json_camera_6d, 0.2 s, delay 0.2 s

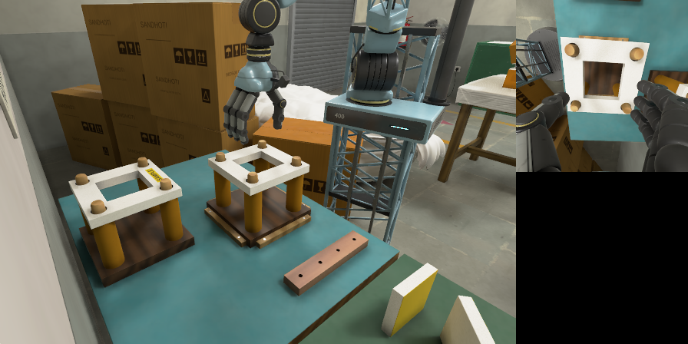R 1 -123 833, -1 88 47, -79 29 -55, 116, tips 0 -70 176, 30 69 178, 0 69 178, -30 68 178. Base. Camera 1453, 0 -88 -47
{"arm": {"position": [0.001, -0.123, 0.833], "rotation": [0.618, 0.371, -0.693, -0.786, 0.286, -0.548], "gripper": 0.116, "thumb": [0.000, -0.070, 0.176], "index": [0.030, 0.069, 0.178], "middle": [0.000, 0.069, 0.178], "ring": [-0.030, 0.068, 0.178]}, "base": [0.000, 0.000, 0.000]}

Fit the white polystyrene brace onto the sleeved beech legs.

{"arm": {"position": [0.001, -0.133, 0.827], "rotation": [0.618, 0.372, -0.693, -0.786, 0.290, -0.546], "gripper": 0.115, "thumb": [0.000, -0.070, 0.176], "index": [0.030, 0.068, 0.178], "middle": [0.000, 0.068, 0.178], "ring": [-0.030, 0.067, 0.178]}, "base": [0.000, 0.000, 0.000]}
